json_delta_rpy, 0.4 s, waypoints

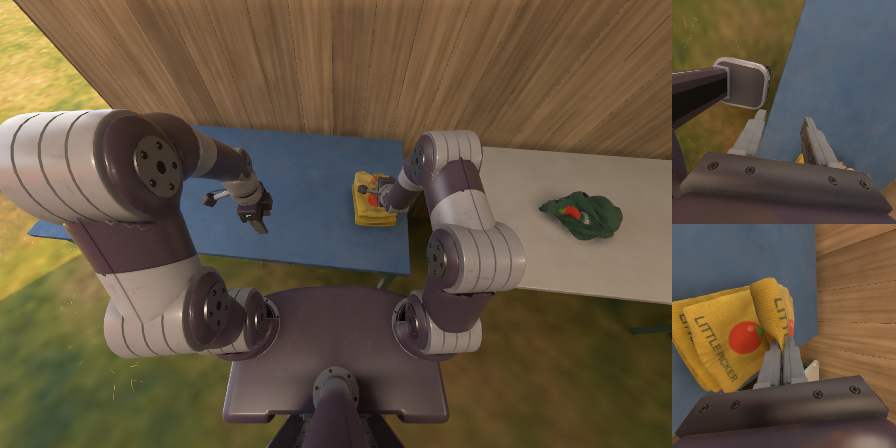R 557 -165 174, 78 4 -63, 63 0 78, 7. L 338 210 280, 0 0 -100, 100 3 0, 50. Base. Head 0 60. Camera 9 0 837, 50 0 -87, 0 -100 0

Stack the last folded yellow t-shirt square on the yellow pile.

{"right": {"position": {"x": -26.3, "y": -0.5, "z": -36.4}, "rotation": {"roll": 0.3, "pitch": -8.3, "yaw": 0.0}, "grip": 0.06}, "left": {"position": {"x": 0.1, "y": 0.1, "z": -0.1}}}
